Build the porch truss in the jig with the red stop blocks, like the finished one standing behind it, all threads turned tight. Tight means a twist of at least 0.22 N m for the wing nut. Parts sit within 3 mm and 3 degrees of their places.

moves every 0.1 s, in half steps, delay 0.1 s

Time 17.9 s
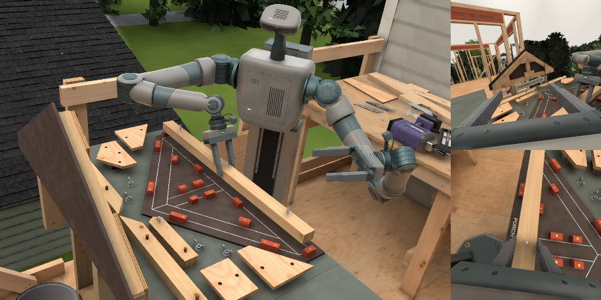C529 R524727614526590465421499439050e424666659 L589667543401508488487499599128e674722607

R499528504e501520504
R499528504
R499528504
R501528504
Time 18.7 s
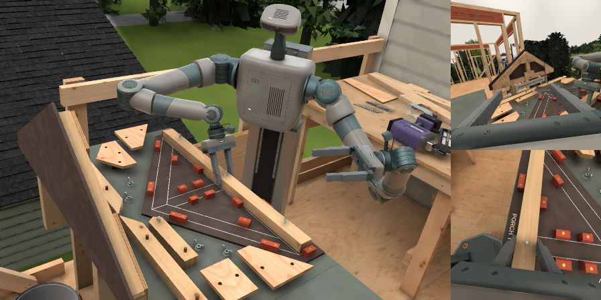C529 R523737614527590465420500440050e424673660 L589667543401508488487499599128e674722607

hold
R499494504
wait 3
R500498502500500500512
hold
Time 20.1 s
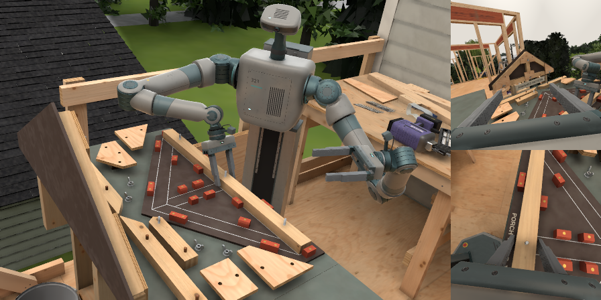C529 R524738614526590465420500440062e424674659 L589667543401508488487499599128e674722607

R498434500
R492402487e492426499
R486392470e492418501
R469416436e493436509 Le498500498
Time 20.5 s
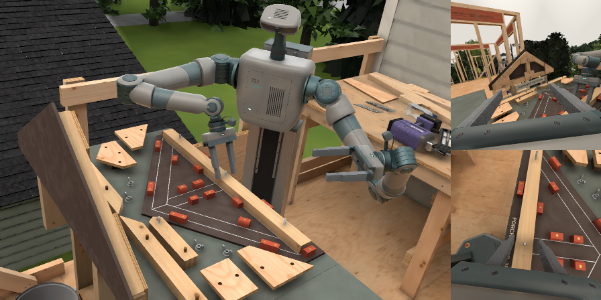C529 R523724612526590465420500440062e423663659 L589666543401508488487499599128e674722607

R455448405500500500497e491466509
R444478385e498490502
R440492375498500498500e502500498 Le496496499
R440498375
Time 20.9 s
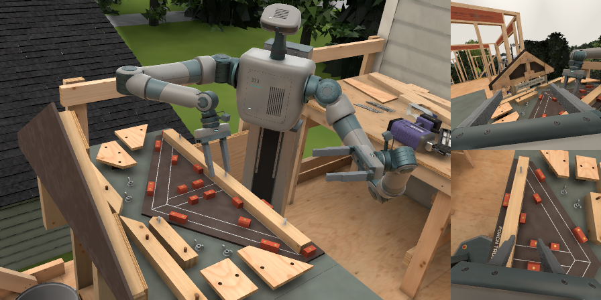C529 R514718593527590466420501439059e423658660 L589666543401508488487499599128e674722608

R441500377496498501500
R440500375
R438500375
R440500375
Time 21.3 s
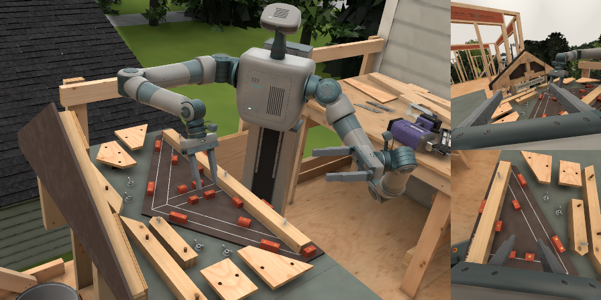C529 R504718571527590466421500438059e426660656 L589667543401508488487499599128e674722608

R438498375
R440498375496500501500
R440500375
R440500375
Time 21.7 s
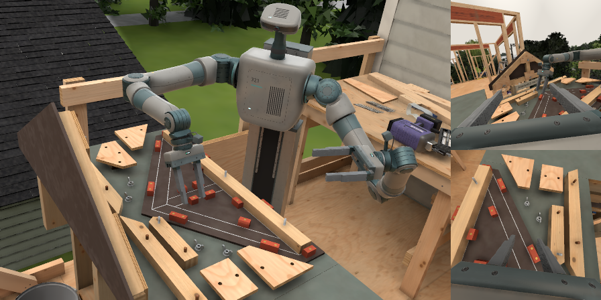C529 R493718549528590465421500438059e434662647 L589667543401508487487499599128e674722608

R443502379
R448512390
R457524409496500501500
R470534442
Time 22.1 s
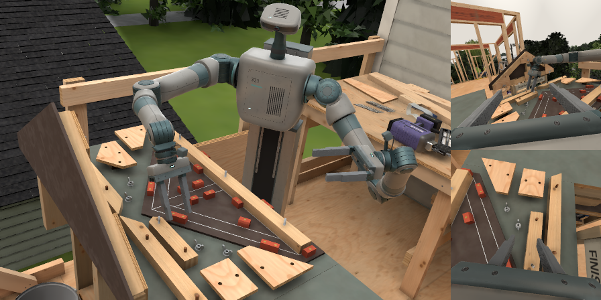C529 R484719529528589465422501438059e447663636 L589667543401508487487499599128e674722608

R481538468
R492528489
hold
hold
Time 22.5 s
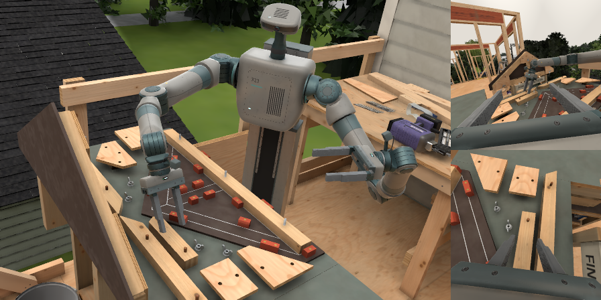C529 R482724524528589464422500438059e451666634 L589667543401508488487499599128e674722608

hold
R499498504
R499500504
R499516504
R499536504
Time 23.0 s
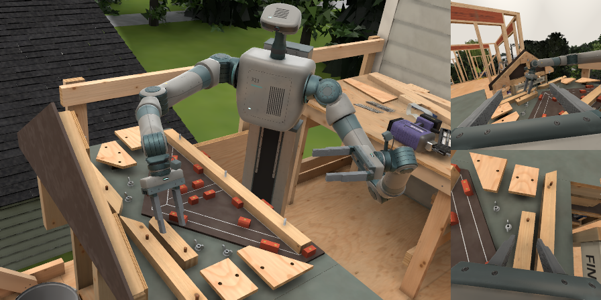C529 R482725524528589464421499438059e451666634 L589667543401508488487499599128e674722608

R499552504502500500500
R499556504
R501550504
R501538504
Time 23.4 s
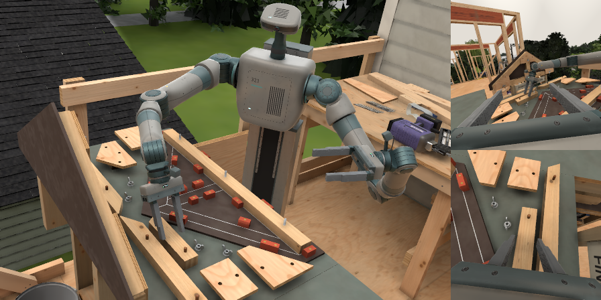C529 R482734524528589465422500438059e452672633 L589667543401508488487499599128e674722608

R501524504
hold
hold
R501496504498500500460
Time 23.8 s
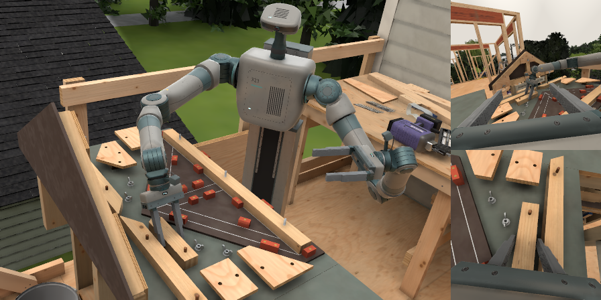C529 R482738524528589465421500438059e452673633 L589666543401508488487499599128e674722608

R501496504498500500460
R499498504500500500460
R498498502500500500490
R498498502500500500490
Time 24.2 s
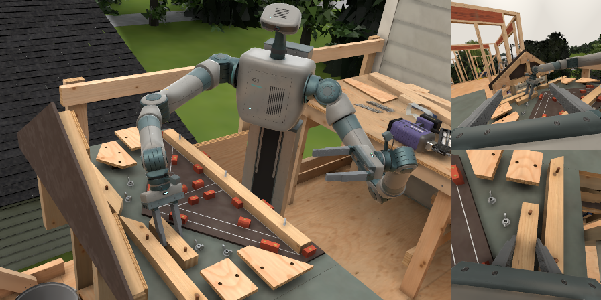C529 R482738525528589464422500438049e452673634 L589667543401508488487499599128e674722608

R500498502500500500490
hold
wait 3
R499466504
R499432504
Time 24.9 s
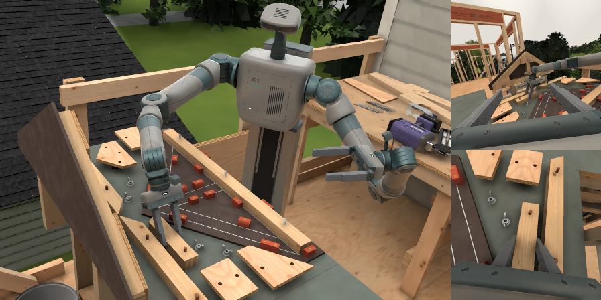C529 R482738524528589465422500438049e452673633 L589667543401508488487499599128e674722608

R501392508500496500500
R505378520500490500500
R509394547500474500500
R514422575500454500500
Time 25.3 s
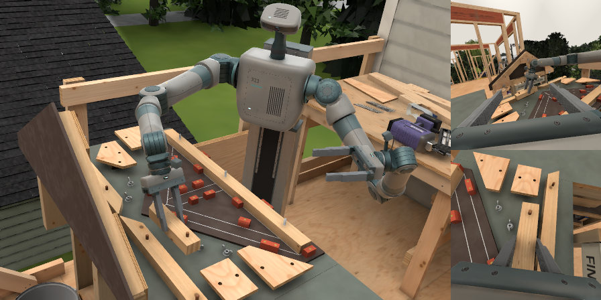C529 R483719527530589466425499433049e449663634 L589666543401508488487499599128e674722608

R519458596500440498500
R523480606500434498500
R523494610500434498500
R523498610500432500500
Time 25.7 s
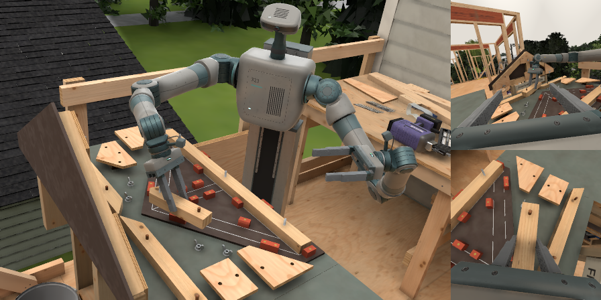C529 R486714544540589479454499411049e440663641 L589666543401508488487499599128e674722608

R524498612502432500500e475506522
R522498612502432500500
R519498610502432500500
R519498610502432498500
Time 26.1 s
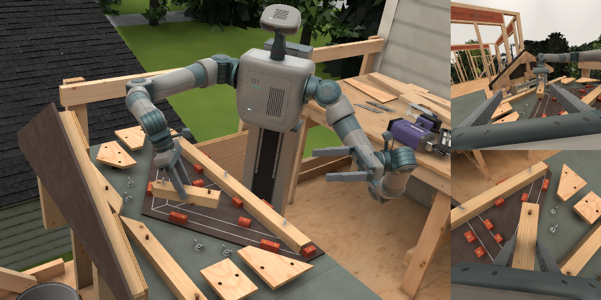C529 R490714562544590496493499400049e435664646 L589667543401508488487499599128e674723607

R519498610502432498500
R517500611502432498500
R517502611500432500500
R515510607500434500500
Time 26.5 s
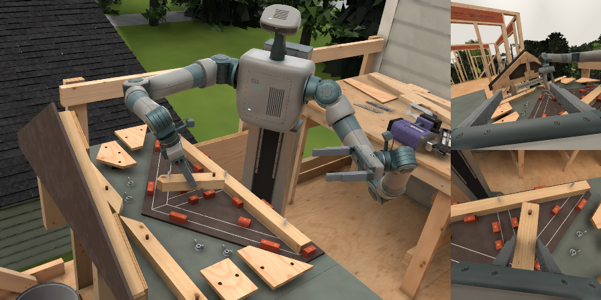C529 R493714579543589512529500404049e433665648 L589666543401508488488499599128e674722607

R511528593502444500500
R508546574502456500500
R506554546502472498500
R503546524
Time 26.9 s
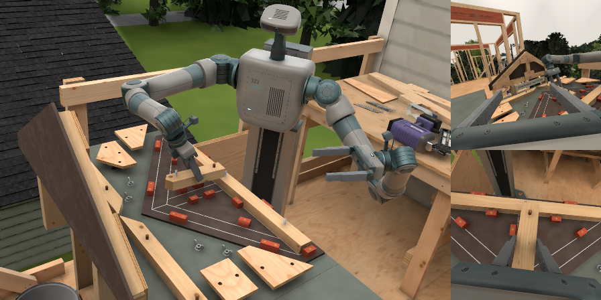C529 R495719594537589525557500418049e431669651 L589666543401508488487499599128e674722607

R499528510
hold
hold
hold
